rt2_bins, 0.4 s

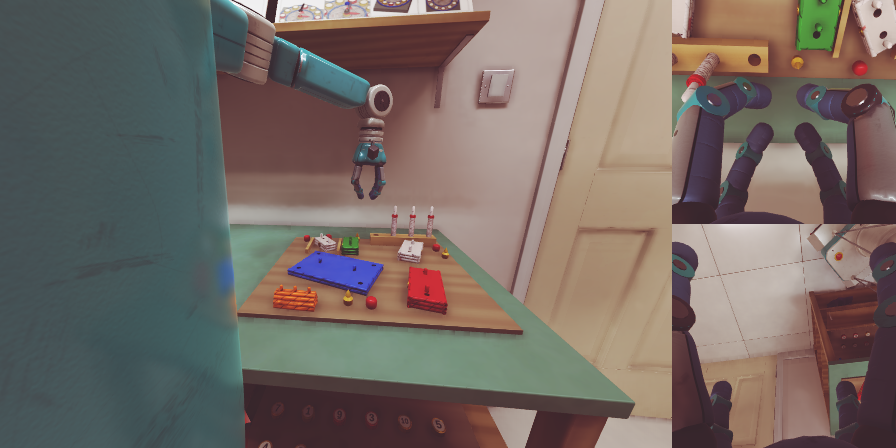R 275 -389 1247, 0 0 -100, 0 100 0, 126, tips 0 -73 123, 72 0 123, 0 72 123, -72 0 123. L 496 551 951, 0 6 -100, -98 -20 -1, 28, tips 0 21 123, 21 0 123, 0 -20 123, -20 0 123. Base. Head 60 16. Camera 125 81 1037, 49 83 -28, 86 -51 0

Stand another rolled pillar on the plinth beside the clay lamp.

0 128 128 128 128 128 128 0 128 128 128 128 128 128 128 128 128 128 128 128 178 102 124 130 128 125 198 128 128 128 128 128 128 128 128 128 128 128 128 128 128 128 128 128
